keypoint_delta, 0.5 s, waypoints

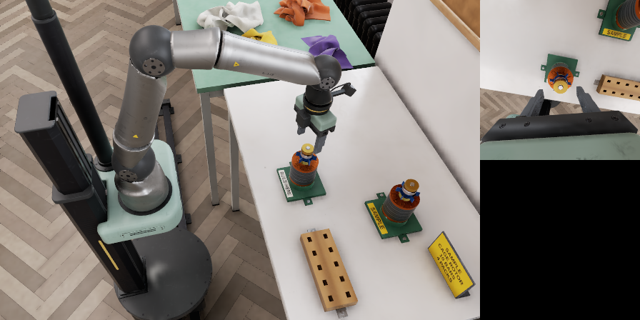R 182 775 672, 0 100 0, 47 0 -88, 65. Base. Camera 976, 0 79 61, 100 0 0

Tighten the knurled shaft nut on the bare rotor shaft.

R500445499493499514507499487 B500500500
